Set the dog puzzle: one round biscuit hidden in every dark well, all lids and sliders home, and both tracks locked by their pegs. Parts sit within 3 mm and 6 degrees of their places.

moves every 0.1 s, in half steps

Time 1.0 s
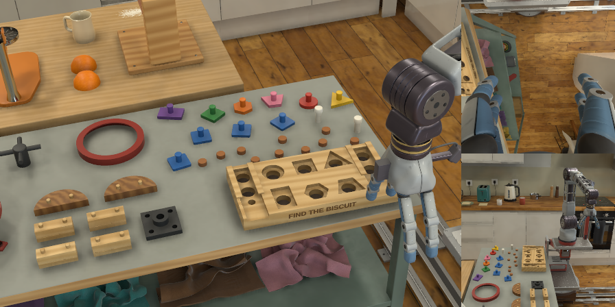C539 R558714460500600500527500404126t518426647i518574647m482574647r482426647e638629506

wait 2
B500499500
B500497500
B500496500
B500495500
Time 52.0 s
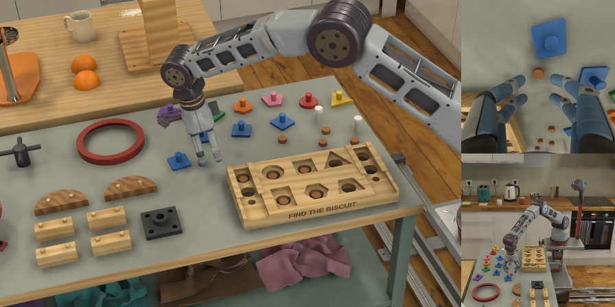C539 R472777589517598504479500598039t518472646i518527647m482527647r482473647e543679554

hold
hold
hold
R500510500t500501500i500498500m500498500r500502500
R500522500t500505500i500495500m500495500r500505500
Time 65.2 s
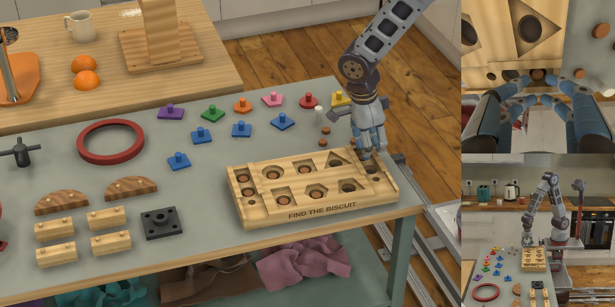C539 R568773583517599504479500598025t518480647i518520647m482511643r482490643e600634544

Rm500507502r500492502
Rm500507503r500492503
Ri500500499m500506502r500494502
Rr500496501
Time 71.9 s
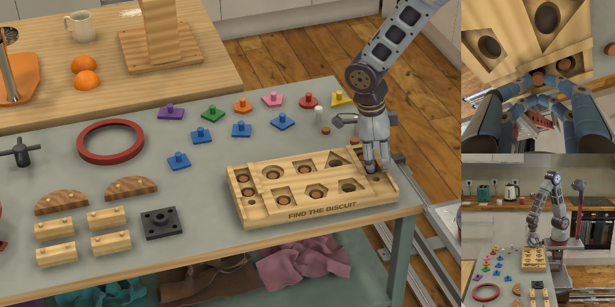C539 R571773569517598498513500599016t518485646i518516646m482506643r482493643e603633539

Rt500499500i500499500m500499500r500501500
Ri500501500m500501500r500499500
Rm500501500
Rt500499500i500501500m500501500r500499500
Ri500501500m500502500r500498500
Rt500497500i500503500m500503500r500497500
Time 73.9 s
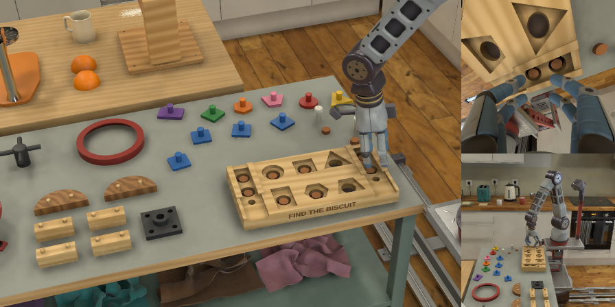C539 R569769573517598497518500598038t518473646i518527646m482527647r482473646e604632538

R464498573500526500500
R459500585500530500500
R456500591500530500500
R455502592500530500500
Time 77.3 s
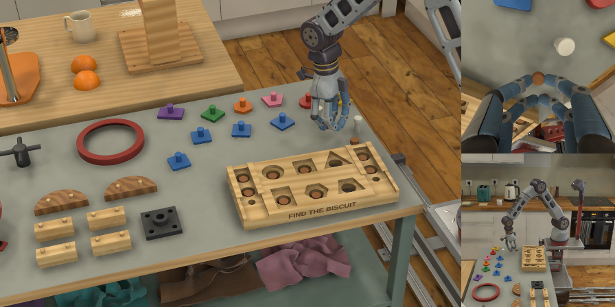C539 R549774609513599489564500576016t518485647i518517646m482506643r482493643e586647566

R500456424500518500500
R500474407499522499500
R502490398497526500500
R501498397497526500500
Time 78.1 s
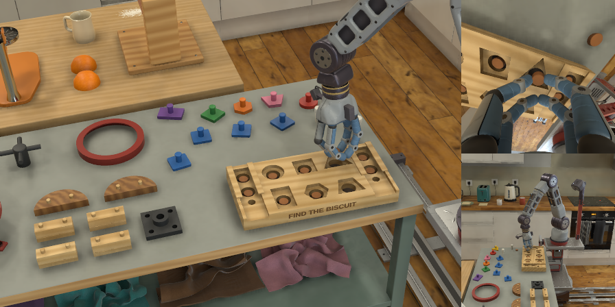C539 R549770574509599486584500554016t518485647i518517646m482506643r482493643e594637546

R501508479499506499500
R500508494
hold
hold
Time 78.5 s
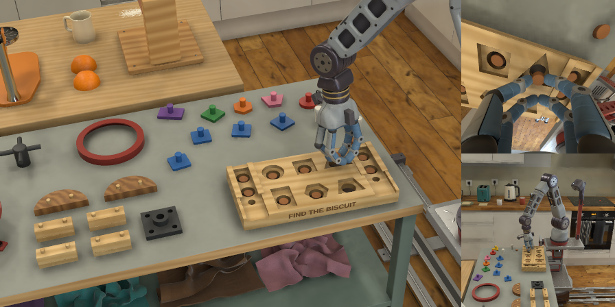C539 R549771573510598485585500553016t518485647i518517646m482506643r482493643e593637545

R500500500
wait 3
R500504500
R500508500
R500510500
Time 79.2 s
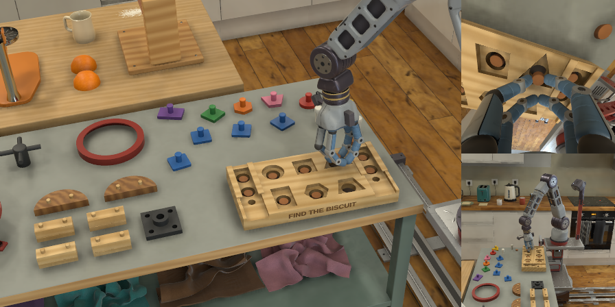C539 R549772573510598485585500553016t518485647i518517646m482506643r482493643e593637546

R500506500
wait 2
Rt500507497i500490496m500498499r500502499
Rt500502499i500497499m500499500r500501500
Rt500499500i500501500m500501500r500499500
hold
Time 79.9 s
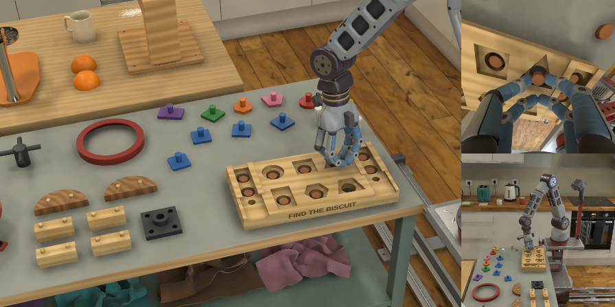C539 R549772573510598485585500553018t518484647i518518647m482507643r482492643e592637546

Rt500499500i500501500m500501500r500499500
Rt500499500m500501500r500499500
Rt500497500i500503500m500503500r500497500
Rt500497500m500504500r500496500
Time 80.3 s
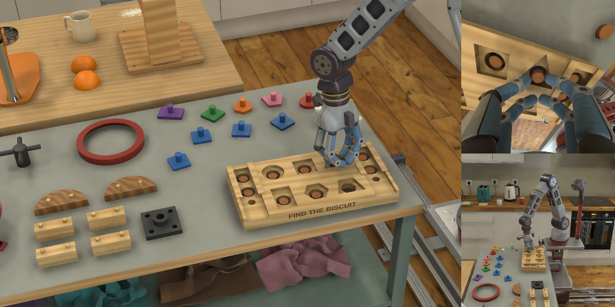C539 R549772573510598485585500553023t518481647i518520647m482509643r482490643e592637546

Rm500507501r500495501
Ri500500499m500508502r500493502
R500502500i500499500m500507503r500493503
Rm500506502
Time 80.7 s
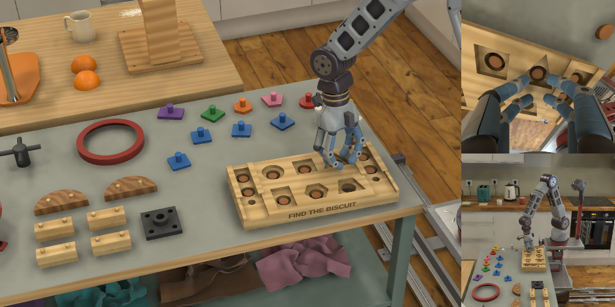C539 R549772573510598485585500553025t518480647i518521646m482517646r482483645e592637546

Rr500496502
hold
hold
R500490500t500497500i500503500m500504500r500496500
R500482503t500493500i500507500m500507501r500493500
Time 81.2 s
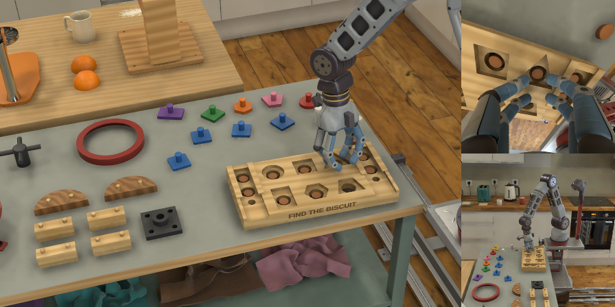C539 R549772573510598485585500553026t518479647i518521647m482520646r482479647e593637546

R506476514500504500500r500493500
R515480528500510500500m500505500
R526486549500518500500i500502500
R535496568500526500500
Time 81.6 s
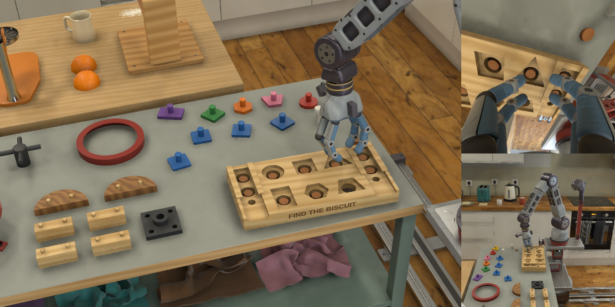C539 R552768578509598485588500547038t518473647i518527647m482527647r482473647e596636546

R541500582500530500500
R544502585500532500500
R538510577500528500500
R530520561501522499500
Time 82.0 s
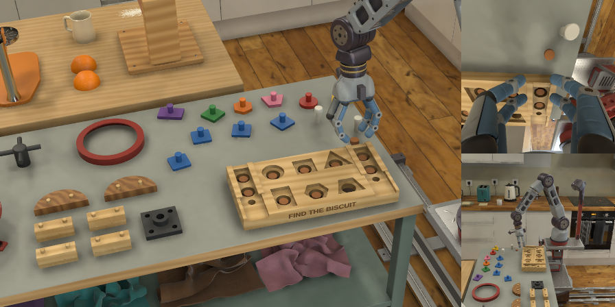C539 R560769594505598482596500527038t518473647i518527647m482528646r482473647e599638555

R518536539501514499500
R511542521
R503536508501502501500
R501522501
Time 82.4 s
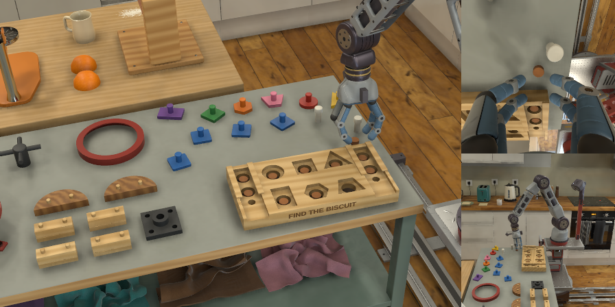C539 R563775600504598482598500521038t518473647i518527647m482528646r482472647e597641562

R500510500
hold
hold
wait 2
R500510500t500504500i500496500m500497500r500504500
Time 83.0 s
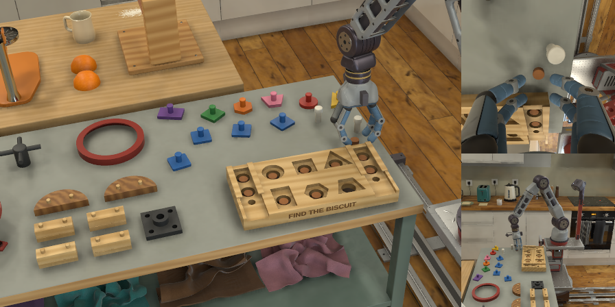C539 R563777600503598483598500521038t518473647i518527647m482528646r482472647e596642562

R500522500t500507500i500493500m500493500r500507500
R500526500t500510500i500490500m500490500r500510500
R500520500t500511500i500489500m500489500r500511500
R500510500t500505500i500494500m500494500r500505500
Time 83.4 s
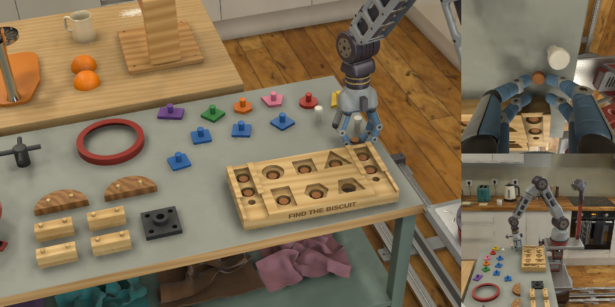C539 R563781600503598483598500521019t518483647i518518647m482519647r482482647e595643565

Rt500501500i500499500m500495500r500506500
Rt500504499i500496499m500498499r500503499
Rt500507497i500491497m500494497r500507497
Rt500511496i500486495m500490496r500511495
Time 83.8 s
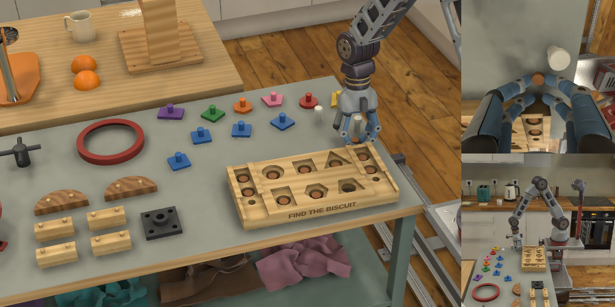C539 R563782600503599483598500521017t518484647i518517647m482513645r482488646e595643565

Rt500511496i500485494m500490496r500510496
R500500500
R500492500
R500480500
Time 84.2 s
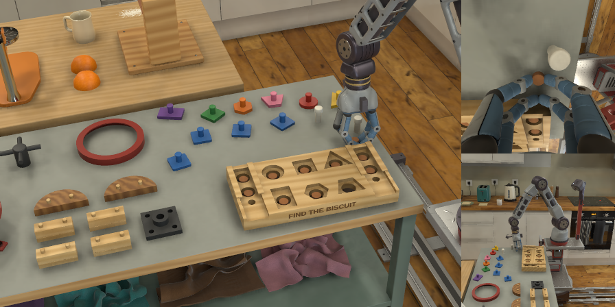C539 R563781600503598483598500521016t518485647i518517646m482507643r482494643e595643565

R499460499
R500444494500498500500
R498442482499492499500
R496454469499484499500
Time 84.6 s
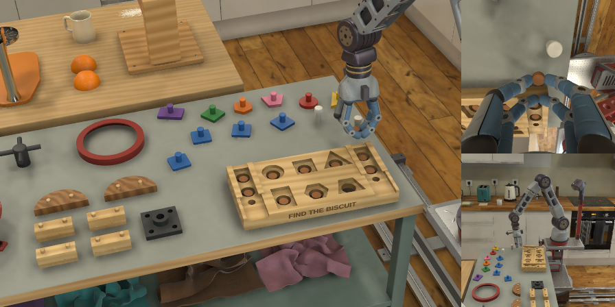C539 R563771598504599483597500523016t518485647i518517646m482507643r482494643e599639558

R493474449500474500500
R492488435500466500500
R487498425500462500500
R487500425499462499500
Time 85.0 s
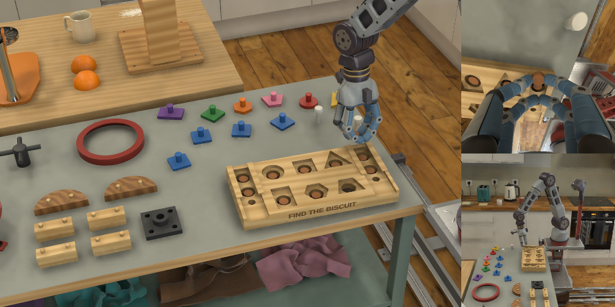C539 R561768586507599485590500544015t518485647i518517646m482507643r482494643e600636549

R487500423500460500500
R489500424500460500500
R489500424500460500500
R487502425497462500500
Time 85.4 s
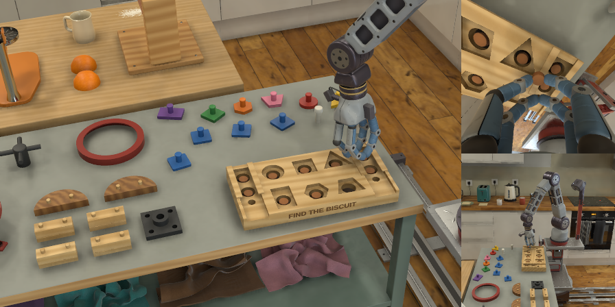C539 R559768571512599488574499567015t518485647i518517646m482507643r482494643e600634541

R486500424497462500500
R488500428499462501500
R489502438500466500500
R491506451500474500500
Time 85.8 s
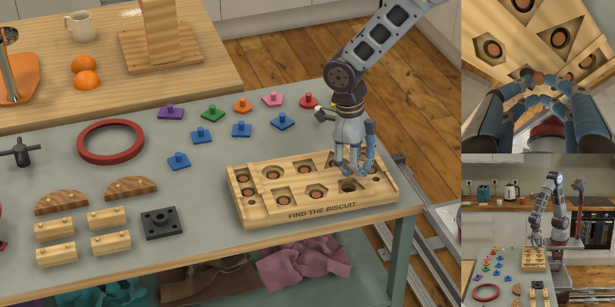C539 R557768557515599491554500584015t518485647i518517646m482507643r482494643e601633534

R492510468500484500500
R497512483499492501500
R500512494497496500500
R501508499
